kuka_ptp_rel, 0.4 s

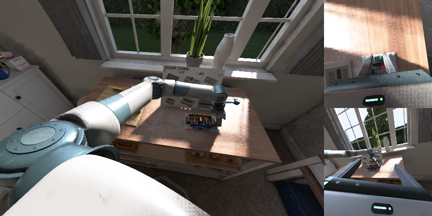R joints -36 25 77 131 -50 77 -26, 280 -446 314, 77 63 -7, 57 -73 -38, 128. L joints 70 11 -85 81 -110 67 1, 656 -98 33, 13 -33 -93, -93 -38 0, 36. Torso joints 690. Base. Head 30 50. Camera 121 36 651, 56 32 -76, 49 -87 0

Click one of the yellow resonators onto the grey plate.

R: PTP_REL {A1 -0.01, A2 0.00, A3 0.02, A4 0.06, A5 0.00, A6 -0.02, A7 0.03}
L: PTP_REL {A1 3.40, A2 2.92, A3 1.64, A4 6.37, A5 1.78, A6 4.84, A7 6.26}
